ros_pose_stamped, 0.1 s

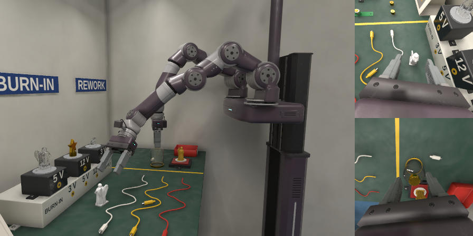R 485 -22 116, -1 -1 -100, 12 -99 1, 61. L 629 336 110, 32 63 -70, 88 -47 -1, 61. Camera 425 1134 393, -3 -99 -13, -100 3 1
right_pose: {position: {x: 0.4852, y: -0.0223, z: 0.1158}, orientation: {x: 0.998, y: 0.062, z: -0.005, w: 0.004}}
right_gripper: {position: 0.0606}
left_pose: {position: {x: 0.6287, y: 0.3359, z: 0.1104}, orientation: {x: -0.791, y: -0.474, z: -0.328, w: 0.205}}
left_gripper: {position: 0.0610}

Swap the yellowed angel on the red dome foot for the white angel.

right_pose: {position: {x: 0.4842, y: -0.0225, z: 0.1218}, orientation: {x: 0.998, y: 0.061, z: -0.004, w: 0.004}}
left_pose: {position: {x: 0.6282, y: 0.3356, z: 0.1109}, orientation: {x: -0.791, y: -0.474, z: -0.328, w: 0.205}}
